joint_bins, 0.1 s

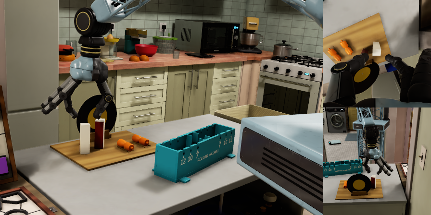R joints -9 60 24 67 -22 55 -52, 854 323 145, 1 6 -100, 8 99 6, 46, tips 0 -36 176, 30 121 160, 0 33 178, -30 121 160. Torso joints 624. Camera -338 605 486, 88 -40 -25, -40 -92 7

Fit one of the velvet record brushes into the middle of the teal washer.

128 129 128 128 128 127 128 66 128 126 129 128 129 127 128 133 129 128 129 127 128
